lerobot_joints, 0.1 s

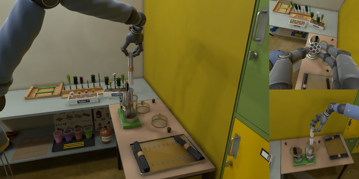R joints -10 143 -17 88 3 58 -161, 775 -636 1312, 42 40 -82, 69 -72 0, 25, tips 0 -24 176, 15 26 178, -15 21 177. Torso joints 624. Base. Camera -383 -1161 1603, 84 37 -39, 39 -92 -2
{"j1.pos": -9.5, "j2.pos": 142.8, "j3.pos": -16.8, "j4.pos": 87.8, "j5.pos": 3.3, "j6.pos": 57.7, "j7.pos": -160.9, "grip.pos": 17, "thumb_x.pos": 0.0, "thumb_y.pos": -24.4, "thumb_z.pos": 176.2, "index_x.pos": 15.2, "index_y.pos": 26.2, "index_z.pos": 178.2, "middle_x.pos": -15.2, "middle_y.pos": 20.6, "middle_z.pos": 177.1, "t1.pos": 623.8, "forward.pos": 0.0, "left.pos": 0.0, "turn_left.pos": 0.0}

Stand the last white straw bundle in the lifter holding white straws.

{"j1.pos": -8.9, "j2.pos": 144.4, "j3.pos": -17.5, "j4.pos": 89.4, "j5.pos": 1.5, "j6.pos": 55.0, "j7.pos": -158.8, "grip.pos": 7, "thumb_x.pos": 0.0, "thumb_y.pos": -13.3, "thumb_z.pos": 172.1, "index_x.pos": 15.2, "index_y.pos": 13.2, "index_z.pos": 174.3, "middle_x.pos": -15.2, "middle_y.pos": 14.9, "middle_z.pos": 175.1, "t1.pos": 623.7, "forward.pos": 0.0, "left.pos": 0.0, "turn_left.pos": 0.0}
